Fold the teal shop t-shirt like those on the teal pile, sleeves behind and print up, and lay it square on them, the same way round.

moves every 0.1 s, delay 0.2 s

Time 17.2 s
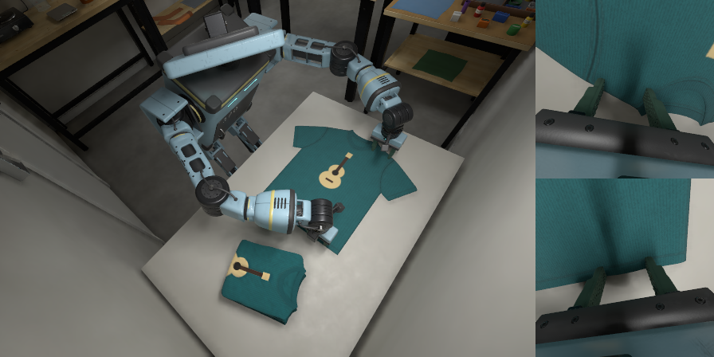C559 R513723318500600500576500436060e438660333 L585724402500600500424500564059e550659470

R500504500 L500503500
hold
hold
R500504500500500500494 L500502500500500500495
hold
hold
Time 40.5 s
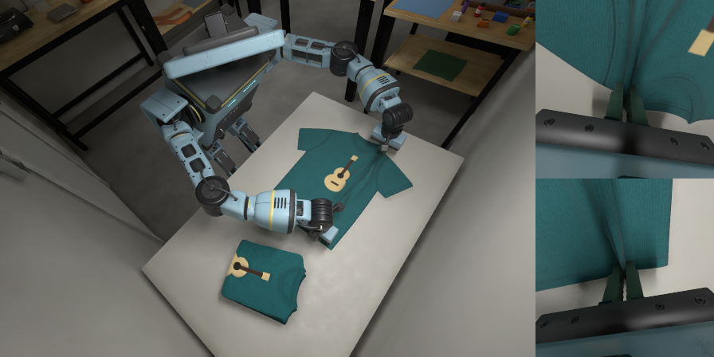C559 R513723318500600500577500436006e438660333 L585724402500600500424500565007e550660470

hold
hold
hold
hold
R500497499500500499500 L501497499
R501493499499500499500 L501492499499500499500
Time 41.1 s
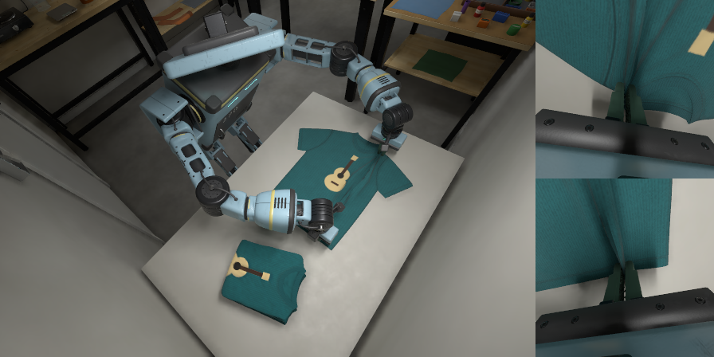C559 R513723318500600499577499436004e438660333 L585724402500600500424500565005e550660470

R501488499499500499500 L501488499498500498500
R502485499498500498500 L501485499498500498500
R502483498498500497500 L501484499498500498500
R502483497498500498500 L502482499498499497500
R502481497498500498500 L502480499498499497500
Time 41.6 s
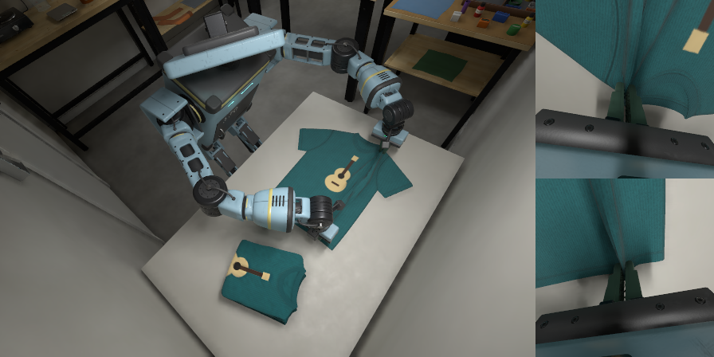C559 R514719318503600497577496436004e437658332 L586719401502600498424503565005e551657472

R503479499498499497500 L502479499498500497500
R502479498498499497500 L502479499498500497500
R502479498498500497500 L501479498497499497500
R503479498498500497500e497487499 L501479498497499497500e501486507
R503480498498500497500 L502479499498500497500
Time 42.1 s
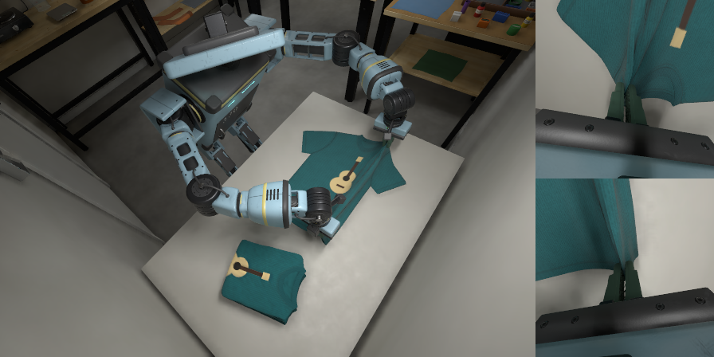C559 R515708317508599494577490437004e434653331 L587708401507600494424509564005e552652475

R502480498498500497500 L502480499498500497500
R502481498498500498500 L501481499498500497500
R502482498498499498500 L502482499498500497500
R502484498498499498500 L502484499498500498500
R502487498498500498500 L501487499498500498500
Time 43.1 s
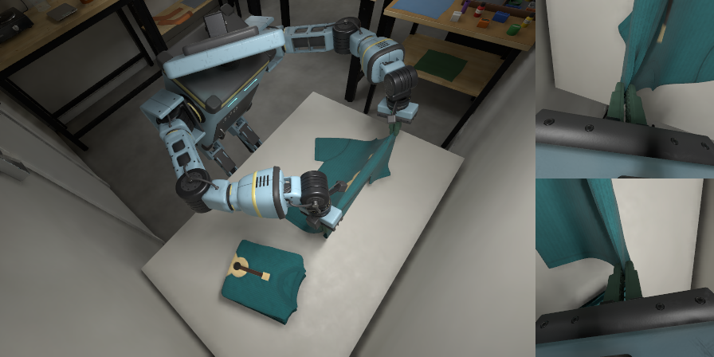C559 R517690315516598487576479438004e432645330 L588690400516598487425520562005e553643479

hold
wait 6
R502495499499500499500 L501495500499499498500
R503490497498500498500 L502490499498499497500
R504486497497500497500 L503486498497500497500
R505485496497500496500 L503485497497500497500
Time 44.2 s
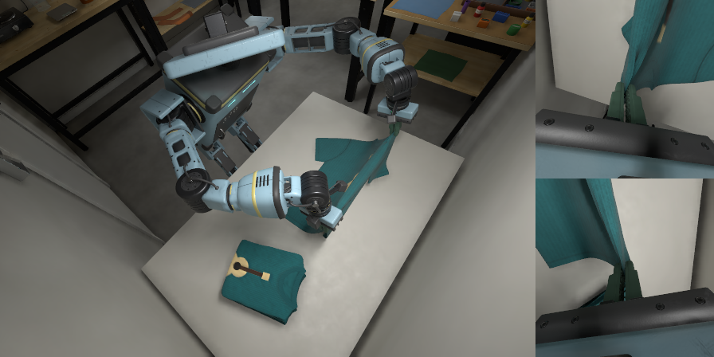C559 R517690315517598487576479438004e432645330 L588689399517598487424521562005e553643479

R505484496497500496500 L504483497497500497500
R505483495497500496500e499489501 L504482497497500496500e498488503
R506481495497499496500 L504482497497500496500e498488503
R506479495496499496500 L505480497496499495500
R507479495496500495500 L506478496496499495500
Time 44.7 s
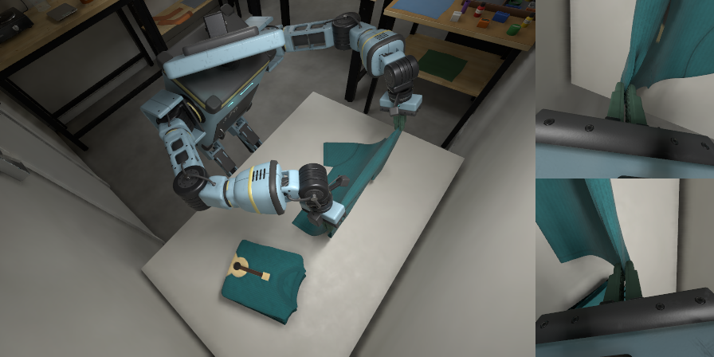C559 R520682313523596482574471440004e431641331 L590681398523596482426529560005e552638480

R507479494496500495500 L506478496496500495500
R507478494495500495500 L505478495496500495500
R508477494495500494500 L506477495496500495500
R508476494495500494500 L507476495495500495500
R508476493496499495500 L507476495495499494500
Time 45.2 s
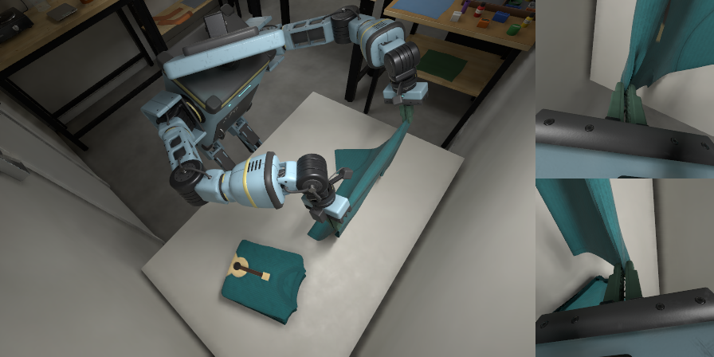C559 R523670310531592475572460443004e431636332 L593669396531592475429540557005e551634481

R508476493495499495500 L507476495495499494500
R508476493495500494500 L507475494495500494500
R508476493495500493500 L507476494495500494500e496488500
R509476493494500493500 L507476493495500493500e496488499
R509476493494500493500 L507476493495500493500
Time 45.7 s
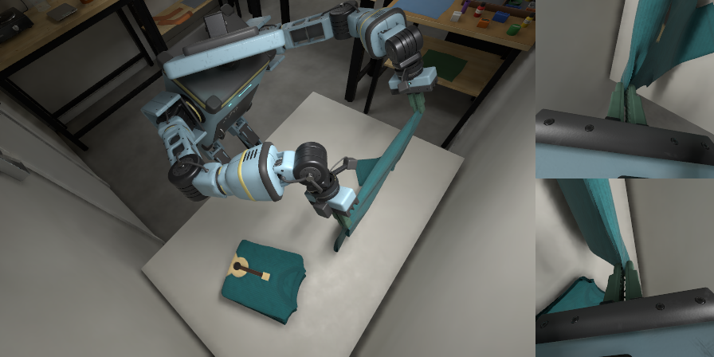C559 R528657306541586468567448447004e432632333 L597656393541585468433552553005e550630481

R508477493495500493500 L508477494495500493500
R508478493495500494500 L509478494495500493500
R508478493494500494500e501491504 L508478494495500494500
R508478494494500493500 L508479494495500494500
R507480494495500494500 L507480494495500494500
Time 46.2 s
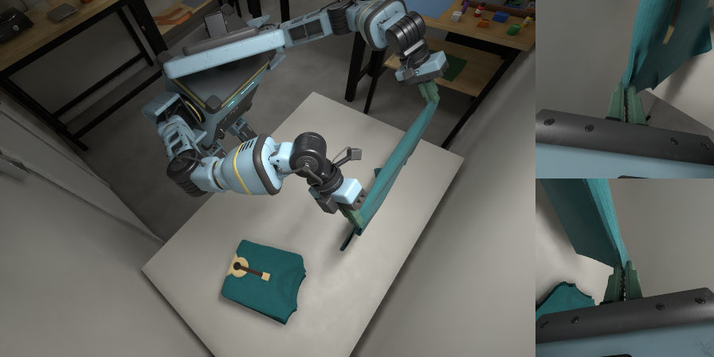C559 R532644303551577460560436453004e433629335 L601644390551576460440565547005e548625481

R507481494496500494500 L507481494495500494500
R507482494496500494500 L507482494496500494500
R507483494496500495500 L507483495496500495500
R506484495496500495500 L506484495496500495500
R505486496496501495500 L506486496496500495500
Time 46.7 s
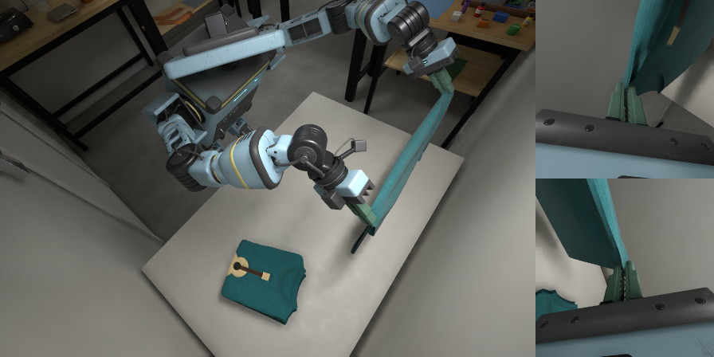C559 R537633299559567454552425459004e434626337 L605633386559567454448574541005e547623479

R505487496496500496500 L505487496497500496500
R505488496497500497500 L505488496497500497500
R504490497497500497500 L504490496497500497500
R502494498498500498500 L503495498
L501498500500500499500
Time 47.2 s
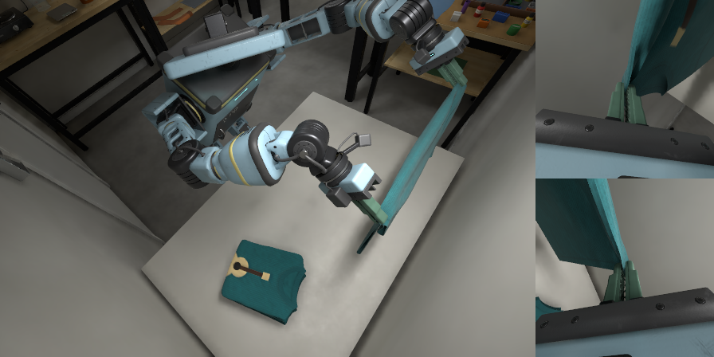C559 R540626297563559450546419463004e436624338 L608625384563559450453581537005e546622477

hold
hold
R500500500
hold
hold
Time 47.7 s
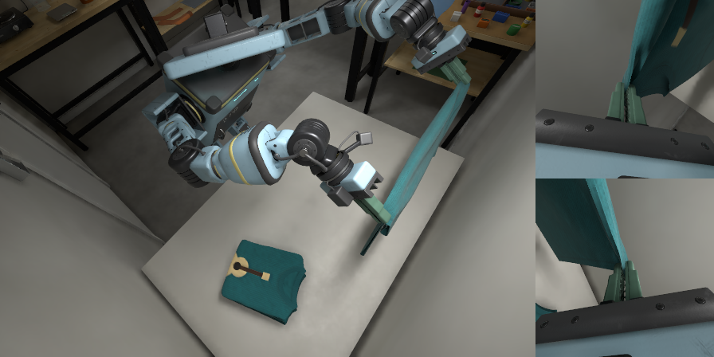C559 R540624297564557449545418465004e436624339 L609624383564557449455582536005e545622477

hold
hold
hold
hold
hold
hold
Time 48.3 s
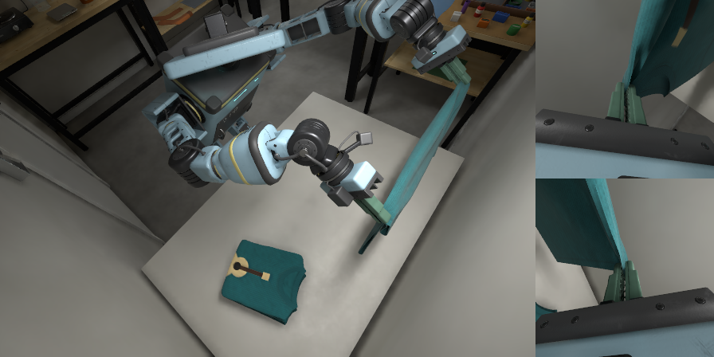C559 R540624297564557449545418465004e436624339 L609624383564558449455582536005e545622477

hold
R500501500 L500501500
R499505501 L499505501e501497505
R497510502501500500500 L498510502500500501500e503500507
R496513503501500501500 L496512503501500501500
R496515504501500502500 L495515503501500501500
R495514504 L495514505501500501500
R493514505501500501500 L494515506501500502500
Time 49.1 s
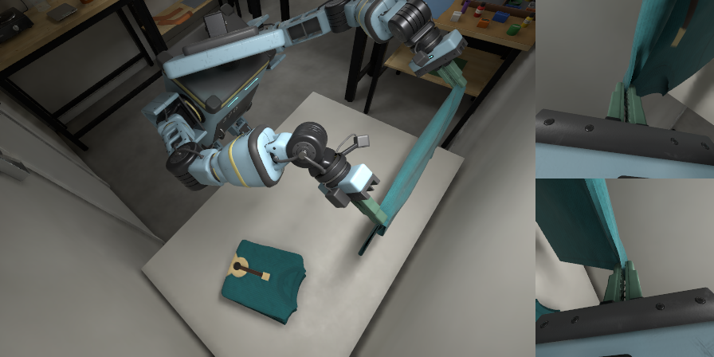C559 R539628298564558450546419464004e434626337 L608628384564558450454581536005e547622479

R491513506502500502500e490500495 L492514506502500503500
R491513507502500503500 L490513507502500503500
R489512509502500503500 L489513509502500503500
R488512510503500503500 L488513510503500503500
R486512511503500503500 L486513511503500503500
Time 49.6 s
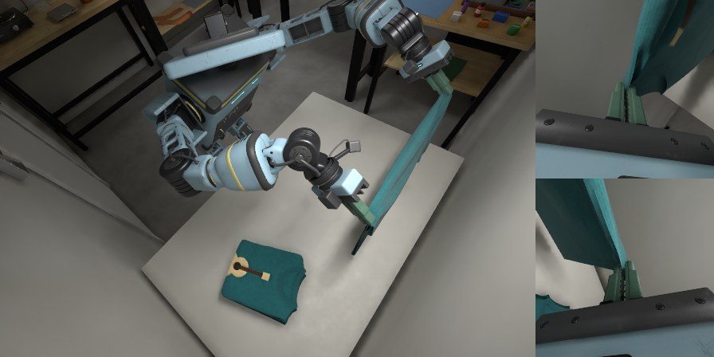C559 R535636300561562451549422462004e429627334 L604635387562562452451578538005e549625484

R485513512503500503500 L485512512503500504500e502498513
R484513512503500504500 L485512513503500504500
R485513513503500504500 L484513513503500504500
R485514512503500504500 L484515512503500504500
R485515512503500503500 L485515512503500503500
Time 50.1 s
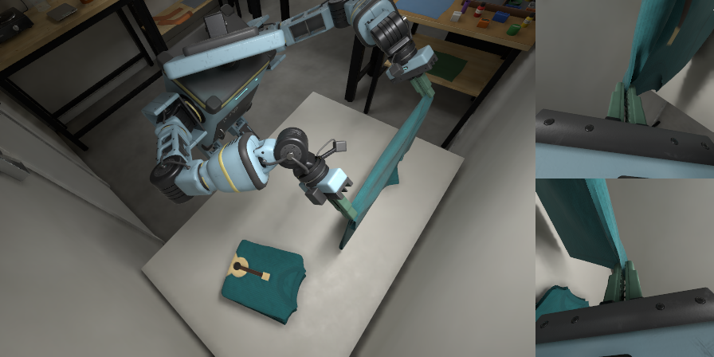C559 R527642307557568454553427458004e423629330 L596642393558568455447573542005e551625491

R485515512502500503500 L486516512502500503500
R485515512502500503500 L485516512502500503500
R485516512502500503500 L485516512502500503500
R485516512503500503500e489501497 L485516512503500503500
R486516511503500503500 L486516511503500503500
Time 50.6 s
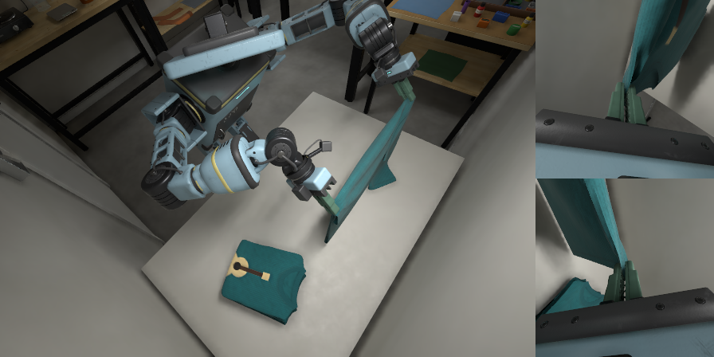C559 R519651313553573458558432455004e416631328 L588651400554573458442568545005e552628498

R486515511502500503500 L486515511502500503500e501501510
R486516511502500503500 L486515511502500503500
R487515511502500502500 L486515511502500503500
R488515510502500502500 L487516510502500503500
R488513509502500503500 L488514509502500503500
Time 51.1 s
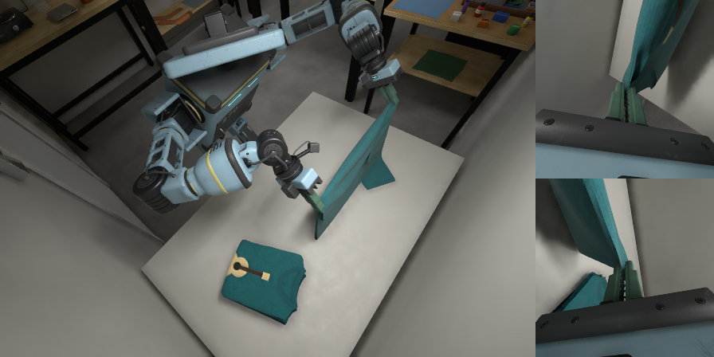C559 R511659319549578461561437452004e410633326 L580659406550577461439563548005e553629504

R488513509502500503500 L489513509502500503500
R489512509502500502500 L490512509502500502500
R491511508502500502500 L490511508502500502500
R491511507 L491511507502500502500
R492510506501500502500 L492510506502500502500
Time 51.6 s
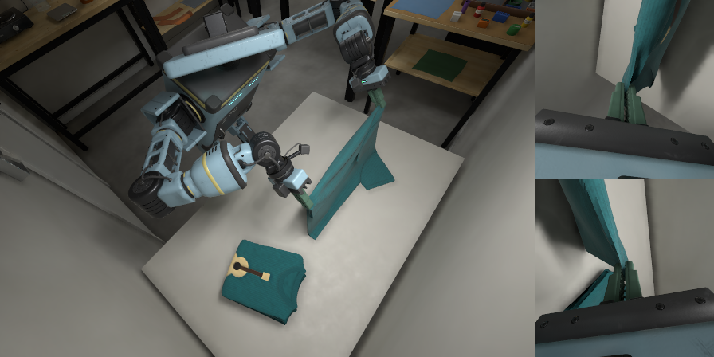C559 R505667325546581463563441450004e406636324 L573667411546581463436559550005e554632508

R493508505501500502500 L493508506
R496504503
L499501501
R500500500 L500500500500500501500
hold
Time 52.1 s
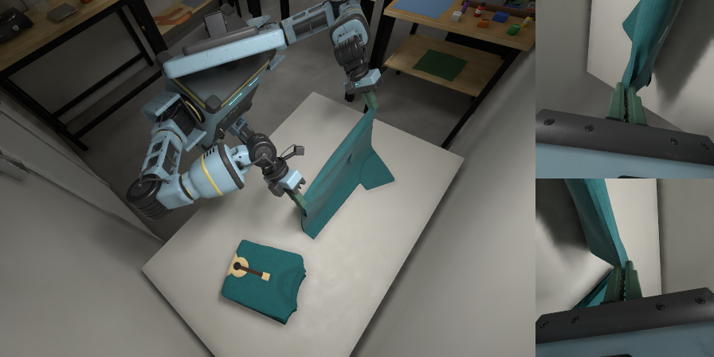C559 R501671328544583465565444449004e404637324 L569671414544583465435556551005e554633510

hold
hold
hold
hold
hold
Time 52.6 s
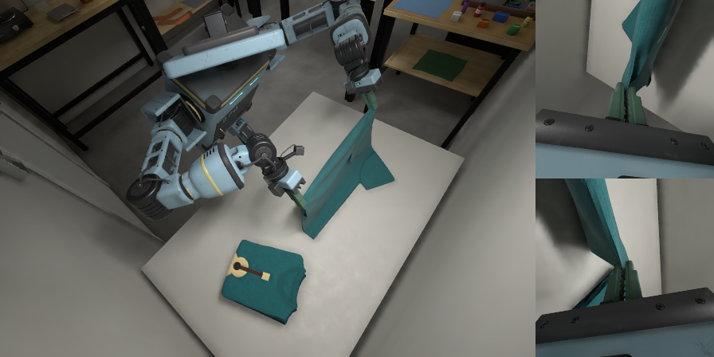C559 R501671328544583465565444449004e404637324 L569671414544583465435556551005e554633510

hold
hold
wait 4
L499501500
R497504502501500501500 L497504502
R494507505 L495507504501500501500e499498502
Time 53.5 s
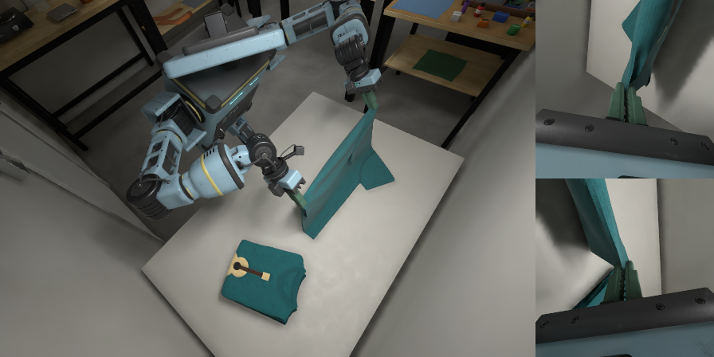C559 R501671328544583465565444449004e404637324 L569671414544583465435556551005e554633510

R493509506502500502500 L493509506502500502500
R492510506 L492510507502500502500
R491512507502500502500 L492511507502500502500
R490513508502500502500e494502499 L491512508502500502500
R490513508502500503500e494501499 L489513508502500502500
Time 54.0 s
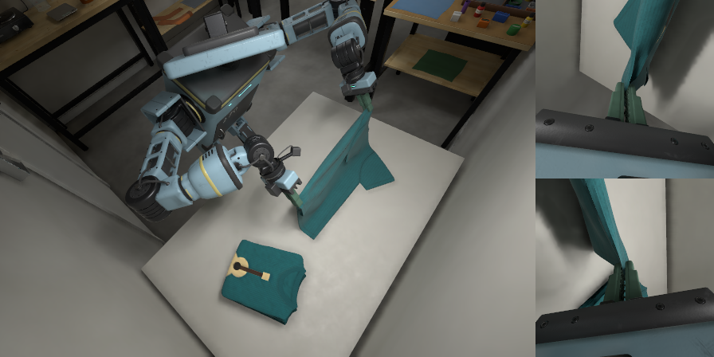C559 R498676330542584467566446448004e403639323 L566676417542585467434553553005e554634511

R489514509502500503500e494502499 L488514509502500503500
R488516509502500503500 L488516510502500503500
R488515510502500502500 L488515510502500503500
R487516510502500503500 L487516510502500503500
R487516510502500503500 L487517510502500503500
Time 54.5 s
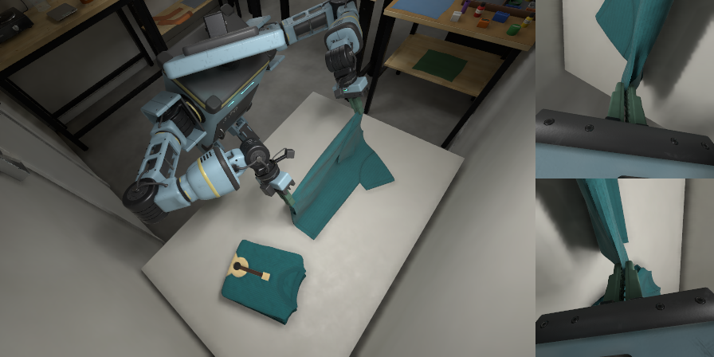C559 R492684335538587470568451446004e400641323 L560683422538587470431549554005e555636514

R487517511503500503500 L487518511502500503500
R486518511503500503500 L486517511502500503500
R486518511502500503500 L485517511503500503500
R486518512502500503500 L486518511503500503500
R486517512503500503500 L486518512503500503500e500503503
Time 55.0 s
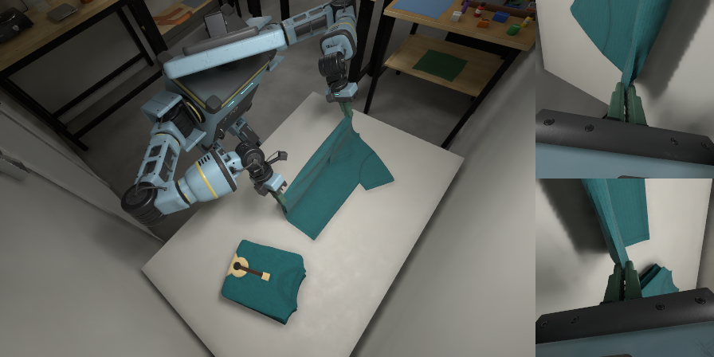C559 R484693341534590473571457444004e396644322 L553693428534590473429543556005e555640516

R486517511503500504500 L486517512502500503500
R485518511503500504500 L486517511502500503500
R486517511503500503500e496502500 L486518511503500504500
R487517511503500503500e496503500 L486517511503500504500
R487516511502500503500 L486516511503500503500
